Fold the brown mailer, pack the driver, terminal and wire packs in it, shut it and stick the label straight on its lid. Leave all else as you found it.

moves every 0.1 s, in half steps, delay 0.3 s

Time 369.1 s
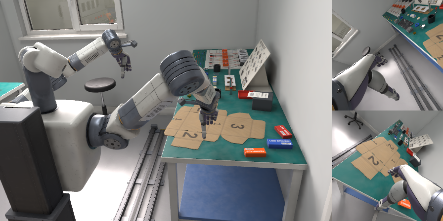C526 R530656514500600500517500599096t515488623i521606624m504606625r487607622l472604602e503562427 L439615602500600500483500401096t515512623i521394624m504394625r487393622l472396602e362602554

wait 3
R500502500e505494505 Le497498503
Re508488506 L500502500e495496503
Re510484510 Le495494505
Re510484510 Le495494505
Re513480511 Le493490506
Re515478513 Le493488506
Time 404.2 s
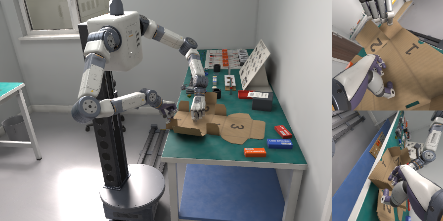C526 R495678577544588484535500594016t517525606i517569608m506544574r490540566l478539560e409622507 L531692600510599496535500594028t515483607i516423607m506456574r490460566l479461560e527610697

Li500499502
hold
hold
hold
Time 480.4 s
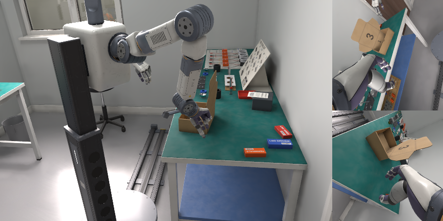C526 R530660517541591491522500598057t515511625i523582626m506583625r490541567l479539559e516537476 L457650661519597516435500576036t515479625i524428626m506427626r490460567l478461560e355591691

Re470510470
Re470510470
Re469512470
Re469512472
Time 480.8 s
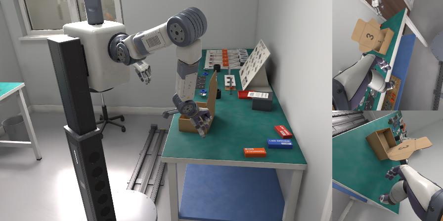C526 R530660517542590491522500598057t515511625i523582626m506583625r490541567l479539559e510539469 L457650661519597517435500576036t515479625i524428626m506427626r490460567l478461560e355591691

Re469512474
Re469512474
Re469514474
Re470516476
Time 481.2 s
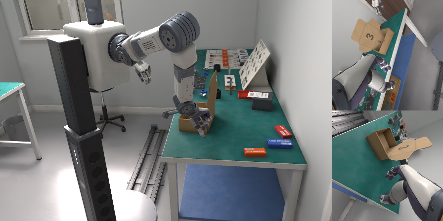C526 R530660517541591491522500598057t515511625i523582626m506583625r490541567l479539559e504541463 L457650661519597517435500576036t515479625i524428626m506427626r490460567l478461560e355591691

Re470516478
Re468516479
Rt500498500i500503500m500502500e471516480
R509500502t500496500i500504500m500504500
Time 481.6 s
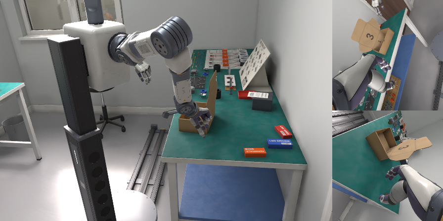C526 R530660517542590491522500598057t515511625i523582626m506583625r490541567l479539559e498544458 L457650661519597517435500576036t515479625i524428626m506427626r490460567l478461560e355591691

R521500501i500504500
R544504504e511512502
R565504508500498500500
R589504510
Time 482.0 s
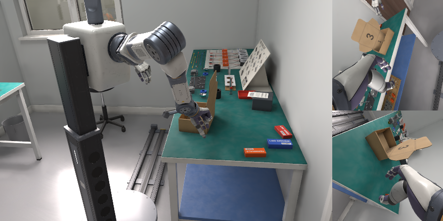C526 R531660518542590491522500598062t515508625i524585626m506586625r490541567l479539559e493547455 L457650661519597517435500576036t515479625i524428626m506427626r490460567l478461560e355591691

R603504511
R612506513500498500500
R614506513
R615506510500498500500
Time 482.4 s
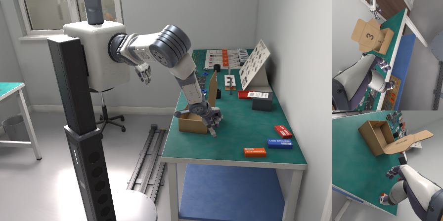C526 R545661519542591491521500598065t515507625i524587626m506587625r490541567l479539559e497550456 L457650661519597517435500576036t515479625i524428626m506427626r490460567l478461560e355592691

R613506511
R611504511500498500500
R612504513
R614504513500498498500
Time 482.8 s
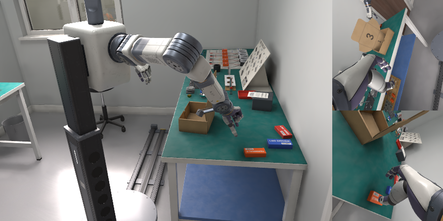C526 R568662521541591492520500598065t515507625i524587626m506587625r490541567l479539559e506557460 L457650661519597517435500576036t515479625i524428626m506427626r490460567l478461560e355591691

R614506513500498498500
R613506511
R609508510500498500500
R601516510
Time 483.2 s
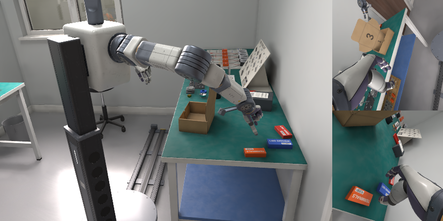C526 R590663523541591492518500598065t515507625i524587626m506587625r490541567l479539559e514567465 L457650661519597517435500576036t515479625i524428626m506427626r490460567l478461560e355591691

R586526509
R563538506500500498500
R539546501
R518544500
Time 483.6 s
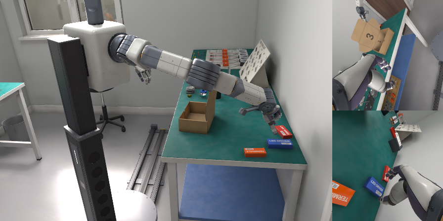C526 R611666525541591493517500599065t515507625i524587626m506587625r490541567l479539559e523581475 L457650661519597517435500576036t515479625i524428626m506427626r490460567l478461560e355591691

R506534499
R500520500
R500510498
hold
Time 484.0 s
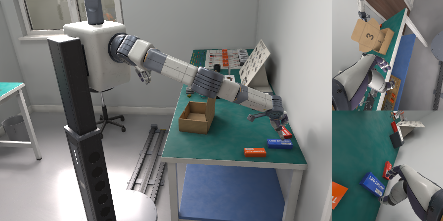C526 R619674526541591493517500599065t515507625i524587626m506587625r490541567l479539559e528591485 L457650661519597517435500576036t515479625i524428626m506427626r490460567l478461560e355591691

hold
hold
hold
R500510500500498500500
R500520502
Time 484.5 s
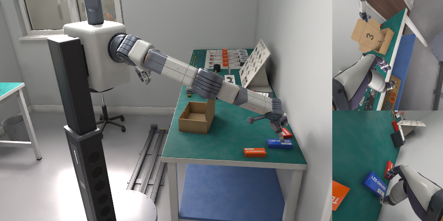C526 R619676526542591493517500599065t515507625i524587626m506587625r490541567l479539559e528593486 L457650661519597517435500576036t515479625i524428626m506427626r490460567l478461560e355591691

R500534502500498500500
R500538502500498500500
R500536500
R500530500
R500524498
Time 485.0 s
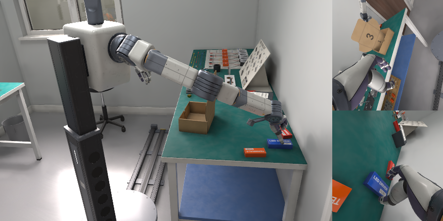C526 R619679526542591494516500599065t515507625i524587626m506587625r490541567l479539559e529596488 L457650661519597517435500576036t515479625i524428626m506427626r490460567l478461560e355591691

R498518500
R502508500e495514505
hold
hold
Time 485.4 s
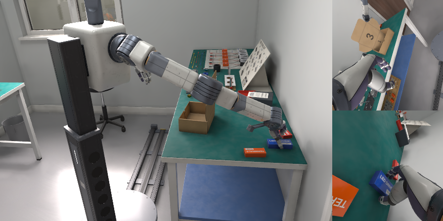C526 R618686526541591494515500599065t515507625i524587626m506587625r490541567l479539559e529601492 L457650661519597517435500576036t515479625i524428626m506427626r490460567l478461560e355591691

hold
R500500500t500504500i500496500m500495500
hold
Rm500495500
Rt499504500i500496500m500495500
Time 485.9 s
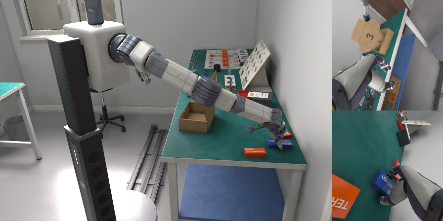C526 R619687526542591494515500599065t515507625i523587626m506587625r490541567l479539559e528603493 L457650661519597517435500576036t515479625i524428626m506427626r490460567l478461560e355592691

Ri500495500m500495500
Rt500504500m500495500
Rt500503500i500495500m500495500
Rt500504500i500495500m500495500
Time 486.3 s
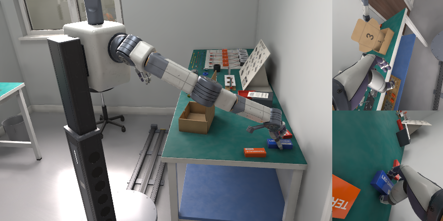C526 R619687526542591494515500599056t515511625i523583626m506581625r490541567l479539559e528603493 L457650661519597517435500576036t515479625i524428626m506427626r490460567l478461560e355592691

Rt500504500i500495500m500495500
Rt500500499i500494500m500500499
Ri500494500
Rt500504499i500498499m500497499
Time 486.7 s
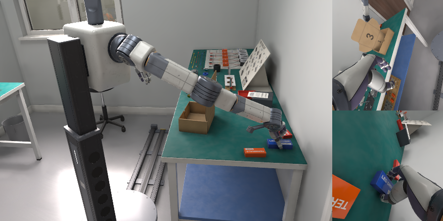C526 R619687526542591494515500599047t515515625i523578626m506576626r490541567l479539559e528603493 L457650661519597517435500576036t515479625i524428626m506427626r490460567l478461560e355592691

Rt501512499i500496499m500494499r500500497l500500499
Rt501519497i500494498m500491498l501500497
Rt501519497i499492498m500491498r500500497
Ri499491498r500500497
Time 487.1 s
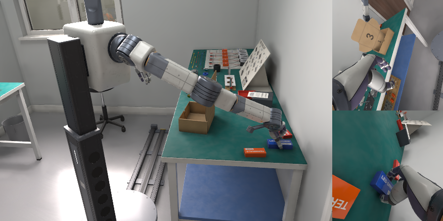C526 R619687526542591494515500599046t515514624i523574626m506575625r490541567l479539559e528603493 L457650661519597517435500576036t515479625i524428626m506427626r490460567l478461560e355592691

Rm500490498r500500497l500500498
Rm500491498l500500498
R500498500r500500497l500500498
R500492500l500501498
R500484500
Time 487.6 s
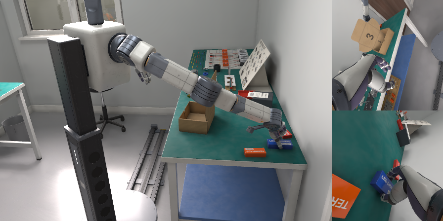C526 R619687526542591494515500599043t515516624i523574625m506573625r490541562l479539556e528603493 L457650661519597517435500576036t515479625i524428626m506427626r490460567l478461560e355592691

R500464500r500501497l500501498
R500444500
R500422500
R500414500r499501498l500501499
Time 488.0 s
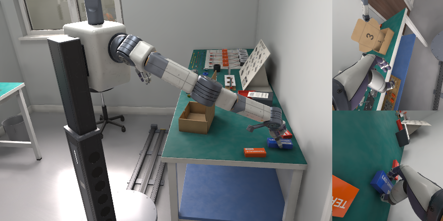C526 R619685526542591494515500599043t516516624i523574625m506573625r490541559l479540553e528602492 L457650661519597517435500576036t515479625i524428626m506427626r490460567l478461560e355592691

R500422498
R500442500
R500470500
hold
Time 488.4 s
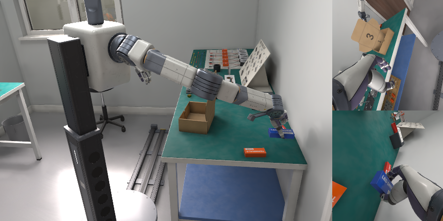C526 R619670526542591494515500599043t516516624i523574625m506573625r490542557l478541552e527593485 L457650661519597517435500576036t515479625i524428626m506427626r490460567l478461560e355592691

R500500500
R500500500
hold
R494498499
R483498498
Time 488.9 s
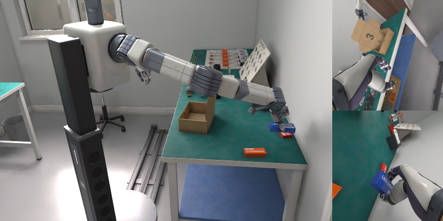C526 R619665526542591494515500599043t516516624i523574625m506573625r490542556l478541551e527588482 L457650661519597517435500576036t515479625i524428626m506427626r490460567l478461560e355592691

R462498496
R439498495
R418496492
R403496489500502500500
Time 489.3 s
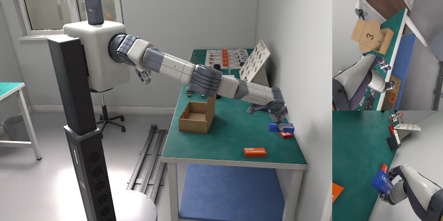C526 R617664526542591494515500599043t516516624i523574625m506573625r490542556l478541551e526587480 L457650661519597517435500576036t515479625i524428626m506427626r490460567l478461560e355592691

R395496489t500518497i500492499m500490497r500501500
R391496490500502500500
R391496490
R389496489500502502500
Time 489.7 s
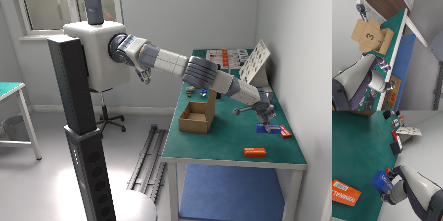C526 R600664524542591493516500599043t516516624i523574625m506573625r490542556l478541551e520577471 L457650661519597517435500576036t515479625i524428626m506427626r490460567l478461560e355592691

R391494490
R391496490500502500500
R391496490500502500500
R391496490e455470475
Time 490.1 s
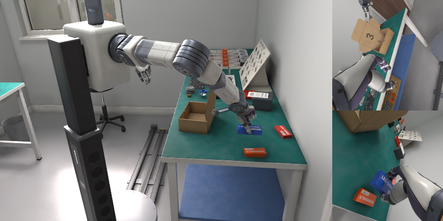C526 R578663523542591492517500598042t515516624i524574625m507573625r490543556l478541551e513563464 L457650661519597516435500576036t515479625i524428626m506427626r490460567l478461560e355592691

R391496490500502502500
R391496490
R399498490500502500500
R409498490500502500500
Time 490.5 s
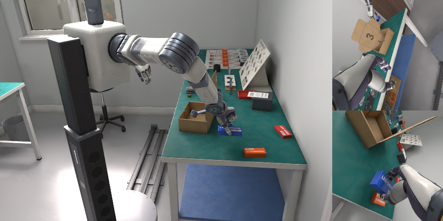C526 R556662521542590492519500598042t515516624i524574625m507573625r490543556l478541551e503556458 L457650661519597517435500576036t515479625i524428626m506427626r490460567l478461560e355591691

R428498492
R450498495
R471498498
hold
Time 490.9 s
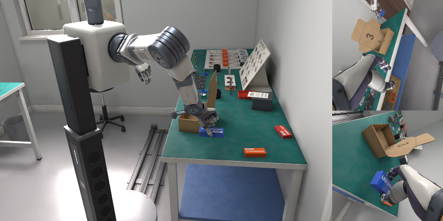C526 R536662519542590491520500598042t515516624i524574625m507573625r490543556l478541551e496551455 L457650661519597517435500576036t515479625i524428626m506427626r490460567l478461560e355591691

Rt502518498
hold
hold
R500500500
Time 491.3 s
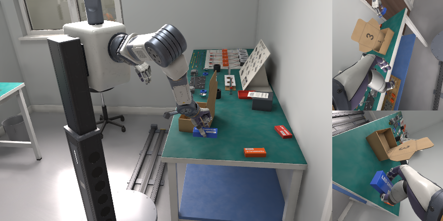C526 R531661519542590491520500598042t515516624i524574625m507573625r490543556l478541551e493549454 L457650661519597517435500576036t515479625i524428626m506427626r490460567l478461560e355591691

R500500502 B499499500
R502500508 B497498500
R501500514e509508504 B495496500
R502500518 B493494500
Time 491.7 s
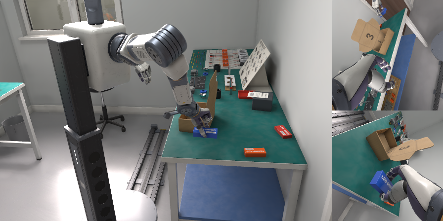C526 R531661519541591491520500598042t516516625i524574625m507573625r490543556l478541551e493549454 L457650661519597517435500576036t515479625i524428626m506427626r490460567l478461560e355591691

R503500522 B491493500
R504500526 B490492500
R503500530 B489491499
R506500534 B488490499
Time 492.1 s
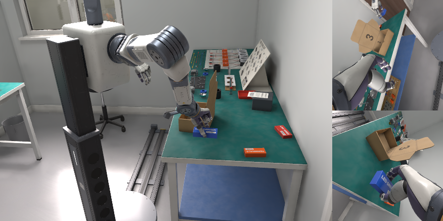C526 R531661519541591491520500598042t516516625i524574625m507573625r490543556l478541551e495550453 L456650658519597516435500576036t515479625i524428626m506427626r490460567l478461560e355592689

R506500534 B488490500
R505500532 B488490500
R505498532 B488490500
R503498532 B488491500
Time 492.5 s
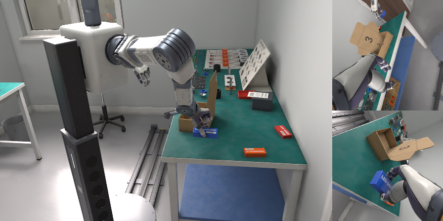C526 R531661519541591491520500598042t516516625i524574625m507573625r490543556l478541551e499552450 L456650652519597516435500576036t515479625i524428626m506427626r490460567l478461560e354591683

R504498528 B489492500
R501500524 B491492499
R503500520 B493493499
R504500518 B495496500
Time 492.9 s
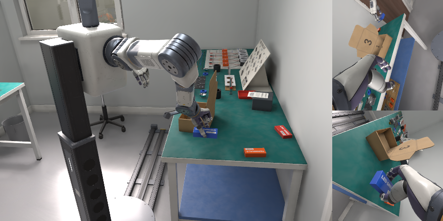C526 R531662519541591491520500598042t516516625i524574625m507573625r490543556l478541551e503554446 L454650646519597517435500576036t515479625i524428626m506427626r490460567l478461560e353591677

R503500512 B497498500
R499498506
hold
hold
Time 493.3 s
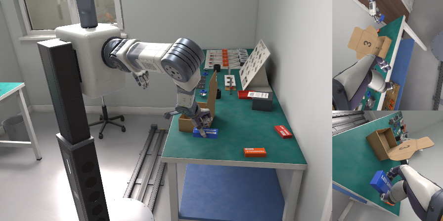C526 R531662519541591491520500598042t516516625i524574625m507573625r490543556l478541551e505557443 L454650642519597517435500576036t515479625i524428626m506427626r490460567l478461560e353591673

hold
hold
Rt500518496m499489496
hold
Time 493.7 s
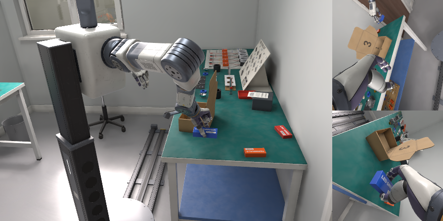C526 R531661519541591491520500598042t516516625i524574625m507573625r490543556l478541551e505557442 L454650642519597516435500576036t515479625i524428626m506427626r490460567l478461560e353591673

hold
hold
hold
R500500502
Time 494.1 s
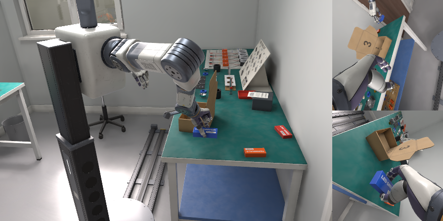C526 R531661519541591491521500598042t516516624i524573625m506573625r490543556l478541551e505557442 L454650642519597516435500576036t515479625i524428626m506427626r490460567l478461560e353591673

R501500504 B498499500
R502500508 B497498500
R500498510 B496496500
R501498512 B496496500
R503500514 B495496500
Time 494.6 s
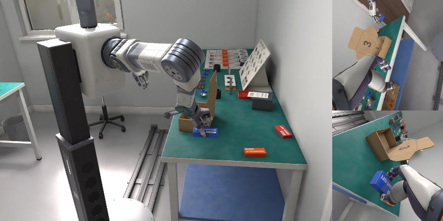C526 R531662519541591491521500598042t516516624i524573625m506573625r490543556l478541551e505558442 L454650642519597516435500576036t515479625i524428626m506427626r490460567l478461560e352591672

R501500514e513506511 B494496500
R502500516e518502514 B494496500
R499500515e520498516 B495496500
R503500512e518496514 B496496500
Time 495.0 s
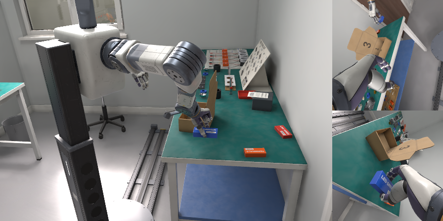C526 R531662519541591491520500598042t516516624i524573625m506573625r490543556l478541551e506559441 L454650639519597517435500576036t515479625i524428626m506427626r490460567l478461560e352591670

R504500509e513498513 B496497499
R502500508e510496508 B497498499
B498498500
R498498502
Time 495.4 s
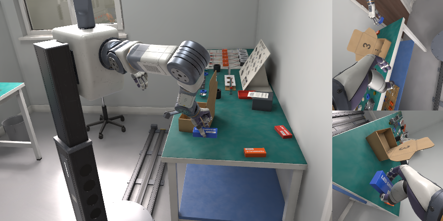C526 R531662519541591491521500598042t516516624i524573625m506573625r490543556l478541551e509559441 L453650636519597517435500576036t515479625i524428626m506427626r490460567l478461560e352591667

hold
hold
hold
hold
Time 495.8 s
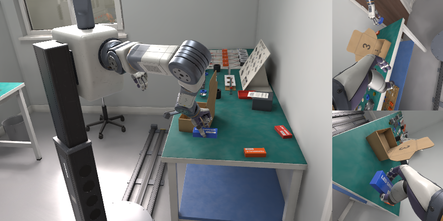C526 R531661519541591491521500598042t516516624i524573625m506573625r490543556l478541551e510559441 L453650635519597517435500576036t515479625i524428626m506427626r490460567l478461560e352591666

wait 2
R500500502t499518497i499493499m500490497
R501500504 B499499500
R501500504e508496508 B498498500
R501498506e510494510 B497498500
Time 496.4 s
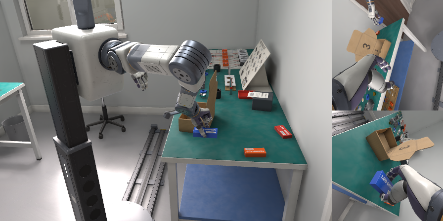C526 R531661519541591491521500598042t516516624i524573625m506573625r490543556l478541551e510559441 L453650635519597516435500576036t515479625i524428626m506427626r490460567l478461560e352591666

R499500506e513494511 B497498500
R500498510e511500512 B497497500
R501500512e516496517 B496496500
R503500514e517498519 B495496500
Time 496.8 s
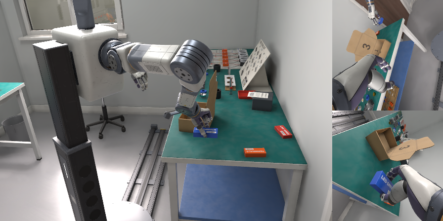C526 R531662519541591491521500598042t515516624i524573625m507573625r490543556l478541551e511558441 L453650634519597516435500576036t515479625i524428626m506427626r490460567l478461560e351591665

R503500514e519496520 B494496499
R503498514e519494522 B494495499
R502498516e523492528 B494495500
R503500520e524496531 B493495500
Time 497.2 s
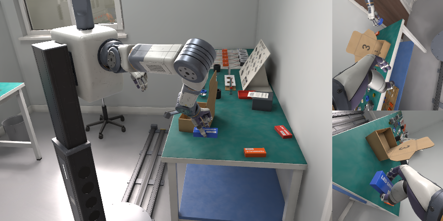C526 R531662519541591491521500598042t515516624i524573625m507573625r490543556l478541551e514558442 L453650632519597516435500576036t515479625i524428626m506427626r490460567l478461560e351592663

R503500522e526490533 B493494500
R503498522e525492535 B492493499
R504500519e525490537 B492494500
R503500520e525488539 B492493500
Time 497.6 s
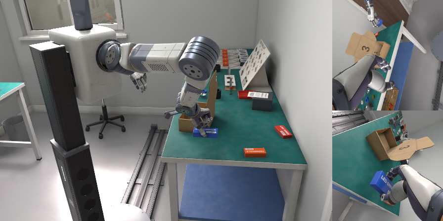C526 R531661519541591491521500598042t515516624i524573625m507573625r490543556l478541551e517557443 L452650629519597517435500576036t515479625i524428626m506427626r490460567l478461560e351591660

R503500522e526488543 B492493500
R506500525t501518497e524488544 B491493499
R503500524e523490546 B491493499
R503498524e522488550 B491493500
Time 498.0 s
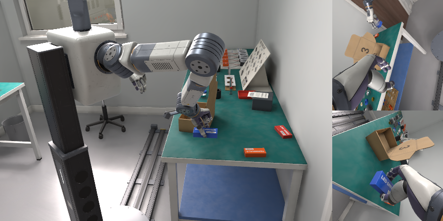C526 R531661519541591491521500598042t515516624i524573625m507573625r490543556l478541551e522555447 L451650625519597517435500576036t515479625i524428626m506427626r490460567l478461560e350592656

R503498522e521482548 B492493500
R503500524e520484553 B492493500
R503500524e518482553 B491493499
R503500524e516482554 B491493499
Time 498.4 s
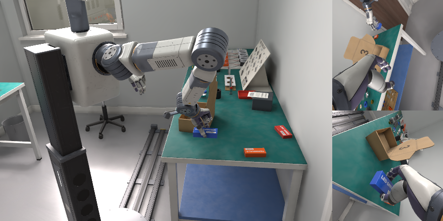C526 R531661519541591491521500598042t515516624i524573625m507573625r490543556l478541551e526552451 L451650620519597516435500576036t515479625i524428626m506427626r490460567l478461560e349591651

R503498522e514480554 B492493500
R503500520e512484553 B492493500
R503500522e510484553 B492494500
R504500519e507484556 B493494499
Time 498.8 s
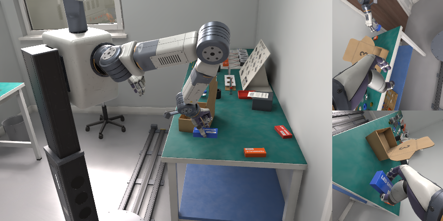C526 R531661519541591491521500598042t515516624i524573625m507573625r490543556l478541551e529549457 L450650616519597516435500576036t515479625i524428626m506427626r490460567l478461560e349591647

R502498518e505482550 B494494500
R502500518e504486544 B493495500
R502500516e502488545 B493495500
R501498514e500488543 B495495499
